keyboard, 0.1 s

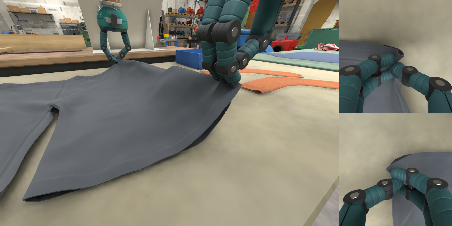R 73 39 157, -12 99 -6, -87 -14 -47, 0, tips 0 2 139, 12 2 142, -12 1 142. L -195 68 494, -13 99 10, 89 7 45, 0, tips 0 4 141, 12 -8 144, -12 -8 144. Base. Head 2 32. Camera 133, 0 53 85, 100 0 0

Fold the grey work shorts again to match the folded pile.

R> a5 r12 s3 L> a3 r8 s2 i1
